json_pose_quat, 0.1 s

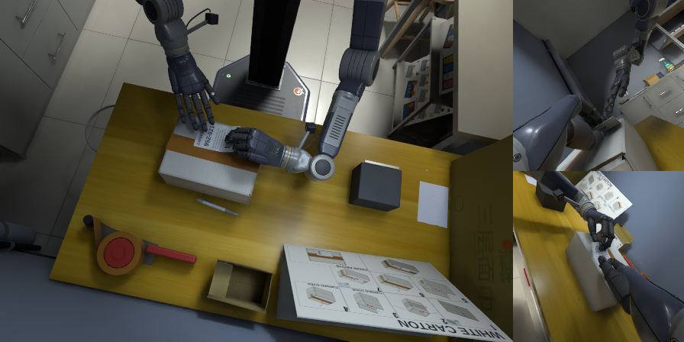R 415 -143 871, 4 3 -100, 84 54 5, 30, tips 55 104 74, 27 144 96, 4 154 102, -18 144 97, -40 123 85. L 516 -22 882, -7 -84 -54, 2 54 -84, 0, tips 15 -42 123, 23 -53 125, 6 -53 124, -10 -43 56, -22 -42 51. Base. Camera 825 52 1645, -30 1 -95, -21 98 7
{"right": {"position": [0.415, -0.143, 0.871], "rotation": [0.011, 0.477, 0.879, 0.024], "gripper": 0.030, "thumb": [0.055, 0.104, 0.074], "index": [0.027, 0.144, 0.096], "middle": [0.004, 0.154, 0.102], "ring": [-0.018, 0.144, 0.097], "little": [-0.040, 0.123, 0.085]}, "left": {"position": [0.516, -0.022, 0.882], "rotation": [0.026, -0.026, -0.878, 0.477], "gripper": 0.000, "thumb": [0.015, -0.042, 0.123], "index": [0.023, -0.053, 0.125], "middle": [0.006, -0.053, 0.124], "ring": [-0.010, -0.043, 0.056], "little": [-0.022, -0.042, 0.051]}, "base": [0.000, 0.000, 0.000]}

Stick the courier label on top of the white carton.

{"right": {"position": [0.415, -0.133, 0.853], "rotation": [0.014, 0.477, 0.879, 0.024], "middle": [0.004, 0.153, 0.101]}, "left": {"position": [0.516, -0.021, 0.883], "rotation": [0.026, -0.025, -0.878, 0.477], "thumb": [0.015, -0.054, 0.118], "index": [0.022, -0.045, 0.122], "middle": [0.006, -0.048, 0.122], "ring": [-0.010, -0.044, 0.055]}}
